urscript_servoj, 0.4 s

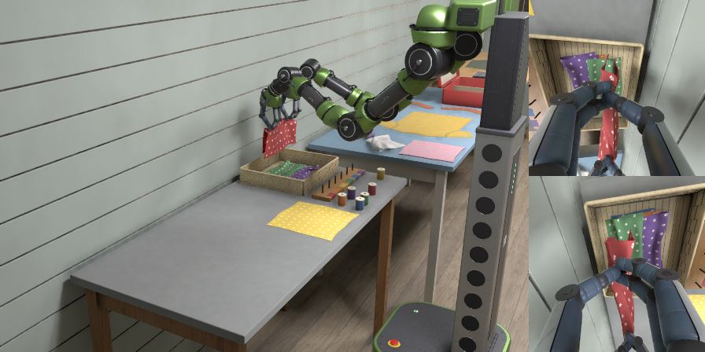R joints -14 41 79 -11 -73 -168, 758 -84 247, 13 0 -99, -99 0 -13, 0, tips 0 -4 140, 12 7 143, -12 4 145. L joints -13 40 79 -10 -72 -168, 758 84 248, 14 0 -99, 99 0 14, 0, tips 0 -10 138, 12 -14 145, -12 -10 144. Torso joints 645. Base. Camera -450 2089 897, 49 -80 -35, -85 -52 -1
servoj([-0.2382, 0.7090, 1.3761, -0.1845, -1.2678, -2.9247]) # right
rq_move(255) # right
set_thumb([0.000, -0.004, 0.140]) # right
set_index([0.012, 0.007, 0.143]) # right
set_middle([-0.012, 0.004, 0.145]) # right
servoj([-0.2301, 0.7041, 1.3842, -0.1793, -1.2648, -2.9320]) # left
rq_move(255) # left
set_thumb([0.000, -0.010, 0.138]) # left
set_index([0.012, -0.014, 0.145]) # left
set_middle([-0.012, -0.010, 0.144]) # left
set_torso([0.645])
set_base([0.000, 0.000, 0.0000])

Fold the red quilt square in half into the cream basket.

servoj([-0.2409, 0.7091, 1.3735, -0.1890, -1.2656, -2.9213]) # right
set_thumb([0.000, 0.018, 0.126]) # right
set_index([0.012, -0.007, 0.135]) # right
set_middle([-0.012, -0.020, 0.132]) # right
servoj([-0.2264, 0.7017, 1.3856, -0.1761, -1.2627, -2.9343]) # left
set_thumb([0.000, -0.028, 0.125]) # left
set_index([0.012, 0.007, 0.135]) # left
set_middle([-0.012, 0.008, 0.135]) # left
set_base([0.000, -0.029, 0.0003])
